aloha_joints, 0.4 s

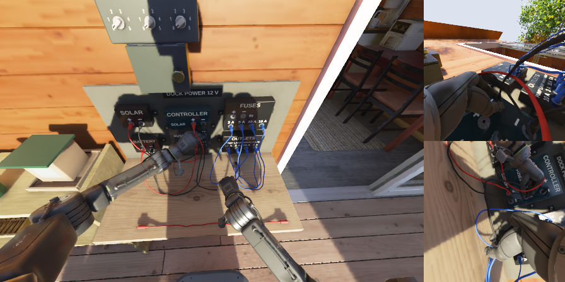R joints -7 15 -34 119 -26 -58 8, 443 -92 59, 43 -29 -85, 84 48 26, 7, tips 12 23 104, 13 49 107, 6 37 62, -8 34 56, -18 32 50. L joints 47 30 -72 72 27 36 5, 610 7 188, 69 -65 -31, 9 50 -86, 1, tips 15 -29 105, 13 -48 106, 6 -38 52, -9 -36 47, -18 -35 42. Torso joints 687. Base. Camera 133 -4 654, 70 -4 -71, -6 -100 0
[0.824, 0.525, -1.258, 1.265, 0.473, 0.630, 0.083, 0.02, 0.015, -0.029, 0.105, 0.013, -0.048, 0.106, 0.006, -0.038, 0.052, -0.009, -0.036, 0.047, -0.018, -0.035, 0.042, -0.116, 0.254, -0.591, 2.085, -0.458, -1.004, 0.137, 0.09, 0.012, 0.023, 0.104, 0.013, 0.049, 0.107, 0.006, 0.037, 0.062, -0.008, 0.034, 0.056, -0.018, 0.032, 0.050, 0.687, 0.000, 0.000, 0.000]

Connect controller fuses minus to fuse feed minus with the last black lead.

[0.826, 0.523, -1.259, 1.260, 0.473, 0.631, 0.085, 0.00, 0.016, -0.053, 0.095, 0.018, -0.022, 0.094, 0.006, -0.038, 0.052, -0.009, -0.036, 0.047, -0.018, -0.035, 0.043, -0.116, 0.254, -0.591, 2.084, -0.457, -1.004, 0.137, 0.00, 0.012, 0.031, 0.105, 0.013, 0.042, 0.105, 0.006, 0.037, 0.062, -0.008, 0.034, 0.055, -0.018, 0.032, 0.049, 0.687, 0.000, 0.000, 0.000]
